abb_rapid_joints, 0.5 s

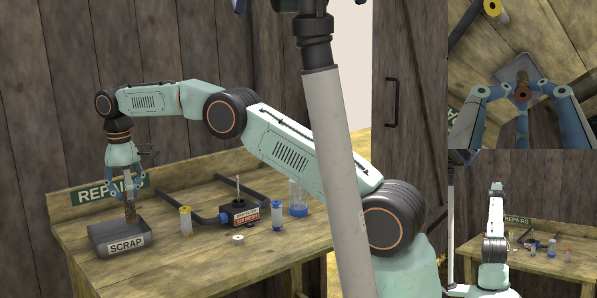R joints -11 45 39 -2 86 -82, 625 123 960, -1 -1 -100, -7 100 -1, 23, tips 0 -19 145, 18 10 145, -17 10 146. Torso joints 176. Base. Camera -421 810 1426, 67 -68 -28, -72 -69 -7
MoveAbsJ [-11.4,44.8,39.4,-2.4,86.0,-82.3], vmax, fine, tool0;
g_MoveTo 23.2;
Set_thumb [0.0,-18.6,145.0];
Set_index [17.8,9.7,145.1];
Set_middle [-16.9,10.4,145.6];
Set_torso [176.2];
Set_base [0.0,0.0,0.0];

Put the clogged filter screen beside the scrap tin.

MoveAbsJ [-12.2,47.8,42.3,-2.7,79.8,-89.9], vmax, fine, tool0;
g_MoveTo 8.2;
Set_thumb [0.0,3.3,131.8];
Set_index [-10.7,-6.4,124.8];
Set_middle [12.1,-8.6,123.6];
Set_base [-0.1,0.0,0.0];
